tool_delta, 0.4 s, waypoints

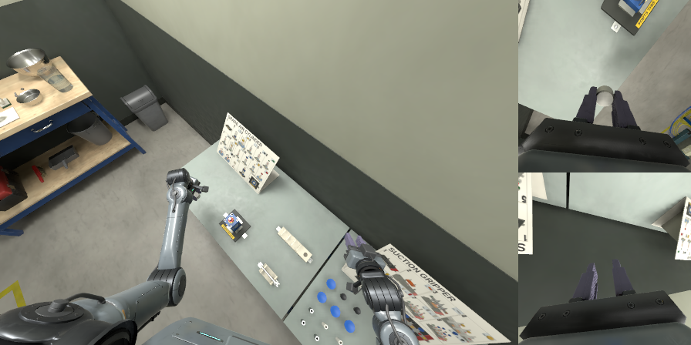R 343 671 57, 18 71 68, -97 1 26, 30. L -317 829 278, 0 100 0, -38 0 -92, 30. Base. Head 15 64. Camera 1016, 0 90 44, 100 0 0

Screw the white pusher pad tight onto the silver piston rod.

R493500493 L500500491500500500491 E500500
